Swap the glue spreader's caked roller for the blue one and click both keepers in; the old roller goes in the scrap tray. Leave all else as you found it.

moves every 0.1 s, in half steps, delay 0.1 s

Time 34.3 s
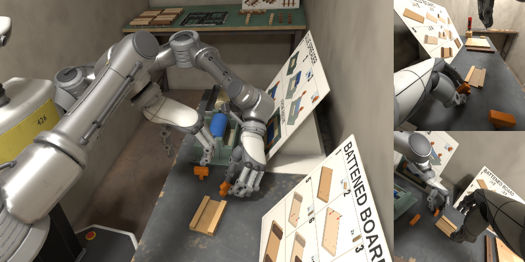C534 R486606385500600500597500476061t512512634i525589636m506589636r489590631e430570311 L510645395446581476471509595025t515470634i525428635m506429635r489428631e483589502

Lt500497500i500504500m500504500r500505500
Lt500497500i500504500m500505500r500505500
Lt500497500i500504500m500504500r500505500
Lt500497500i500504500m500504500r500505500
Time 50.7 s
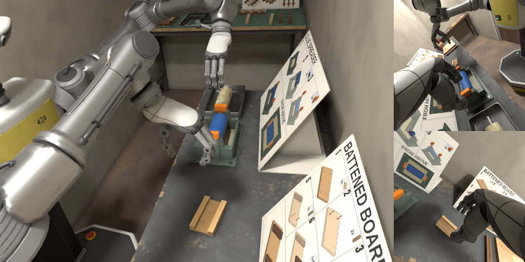C534 R486606385500600500597500476061t512512634i525589636m506589636r489590631e430570311 L506608479501599488526511596056t513486634i525413636m507413635r489415631e441573551

hold
L497498498
hold
hold
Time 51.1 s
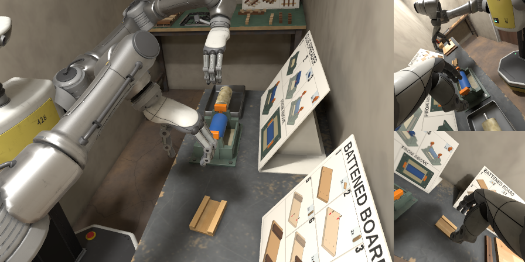C534 R487606385500600500597500476061t512512634i525589636m506589636r489590631e430570311 L505607482500599489526511596059t512487634i525412636m506411635r489411631e440573551

hold
hold
hold
hold
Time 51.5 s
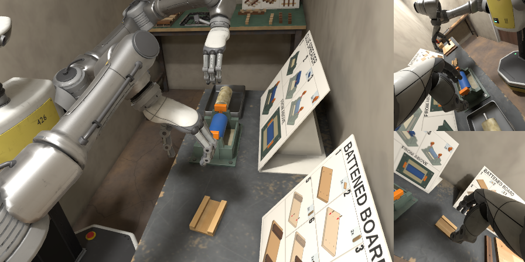C534 R486606385500600500597500476061t512512634i525589636m506589636r489590631e430570311 L505607482500599489526511596059t512487634i525412636m506411635r489411631e440573551

hold
hold
hold
hold
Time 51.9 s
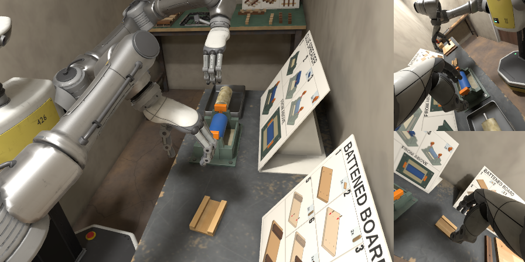C534 R486606385500600500597500476061t512512634i525589636m506589636r489590631e430570311 L505607482500599489526511596059t512487634i525412636m506411635r489411631e440573551

done
